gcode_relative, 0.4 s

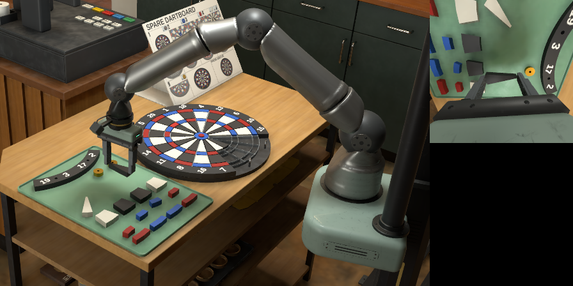R 645 122 79, 0 0 -100, 97 -24 0, 68. Base. Camera 75 1518 1029, 19 -84 -50, -96 -26 7

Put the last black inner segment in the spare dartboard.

G91 G1 X-49.4 Y-82.7 Z0.8 A-0.3 B0.1 C7.1 S57.8
